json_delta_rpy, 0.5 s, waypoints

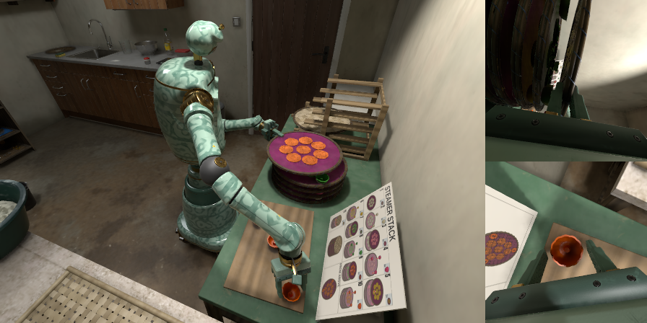R 346 -764 50, 5 -31 -95, -98 -19 1, 70. L 454 -48 162, 51 -86 2, -2 1 100, 14. Base. Camera 193 -1078 837, 4 78 -62, 100 -8 -4

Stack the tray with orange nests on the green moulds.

{"right": {"position": {"x": 0.8, "y": 0.6, "z": -14.6}, "rotation": {"roll": 0.0, "pitch": -0.1, "yaw": 0.0}}, "left": {"position": {"x": 26.2, "y": -23.6, "z": -16.6}, "rotation": {"roll": -0.6, "pitch": 0.0, "yaw": 0.1}, "grip": 0.00}}
